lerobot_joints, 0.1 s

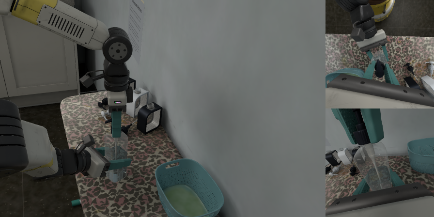R joints 7 71 31 105 3 -52 136, 754 109 805, 84 34 -43, 38 -93 0, 57. L joints -7 51 -2 67 -8 63 -2, 737 102 926, 0 0 -100, 19 98 0, 31. Camera 553 -577 1467, 37 75 -55, 92 -38 9
{"right_j1.pos": 7.2, "right_j2.pos": 71.4, "right_j3.pos": 31.3, "right_j4.pos": 104.5, "right_j5.pos": 3.5, "right_j6.pos": -52.2, "right_j7.pos": 135.8, "right_grip.pos": 52, "left_j1.pos": -7.0, "left_j2.pos": 51.4, "left_j3.pos": -2.3, "left_j4.pos": 66.6, "left_j5.pos": -8.0, "left_j6.pos": 63.1, "left_j7.pos": -2.0, "left_grip.pos": 28}

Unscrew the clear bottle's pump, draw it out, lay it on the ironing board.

{"right_j1.pos": 7.2, "right_j2.pos": 71.4, "right_j3.pos": 31.3, "right_j4.pos": 104.6, "right_j5.pos": 3.4, "right_j6.pos": -52.4, "right_j7.pos": 135.8, "right_grip.pos": 48, "left_j1.pos": -10.2, "left_j2.pos": 51.7, "left_j3.pos": -8.3, "left_j4.pos": 66.3, "left_j5.pos": -3.1, "left_j6.pos": 63.2, "left_j7.pos": 21.2, "left_grip.pos": 0}
